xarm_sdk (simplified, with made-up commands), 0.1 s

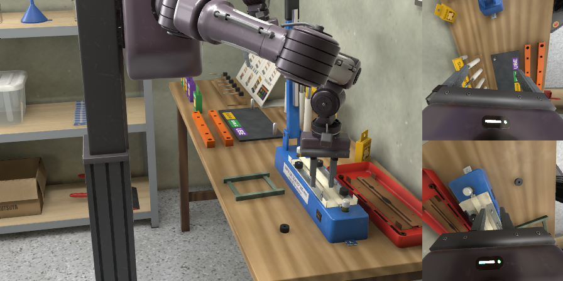R 393 -235 114, 0 0 -100, -96 29 0, 32. L 411 303 281, 19 -11 -98, -94 27 -22, 110. Base. Camera -105 -1372 726, 18 91 -38, 98 -20 -1
right.set_servo_cartesian([393.2, -234.8, 113.6, -180.0, 0.1, -106.8])
right.set_gripper_position(244)
left.set_servo_cartesian([411.3, 303.4, 280.7, -167.5, -3.0, -106.4])
left.set_gripper_position(850)
base.move(0.0, 0.0, 0.0)

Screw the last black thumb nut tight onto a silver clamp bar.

right.set_servo_cartesian([350.3, -244.0, 112.9, -180.0, 0.1, -82.3])
left.set_servo_cartesian([411.4, 303.1, 280.8, -167.6, -2.9, -106.4])
base.move(-0.2, 0.0, 0.0)
